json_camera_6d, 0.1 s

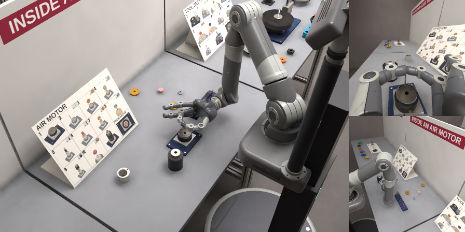R 34 38 1637, -75 47 -46, -66 -54 52, 0, tips 0 -11 157, 30 101 173, 0 6 159, -30 111 168. Base. Camera 1311, 1 -70 -71
{"arm": {"position": [0.034, 0.038, 1.637], "rotation": [0.001, -0.694, -0.720, -0.660, -0.541, 0.520], "gripper": 0.000, "thumb": [0.000, -0.011, 0.157], "index": [0.030, 0.101, 0.173], "middle": [0.000, 0.006, 0.159], "ring": [-0.030, 0.111, 0.168]}, "base": [0.000, 0.000, 0.000]}

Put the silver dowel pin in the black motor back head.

{"arm": {"position": [0.034, 0.041, 1.641], "rotation": [0.000, -0.694, -0.720, -0.660, -0.541, 0.521], "gripper": 0.000, "thumb": [0.000, -0.010, 0.156], "index": [0.030, 0.101, 0.173], "middle": [0.000, 0.004, 0.157], "ring": [-0.030, 0.111, 0.168]}, "base": [0.000, 0.000, 0.000]}
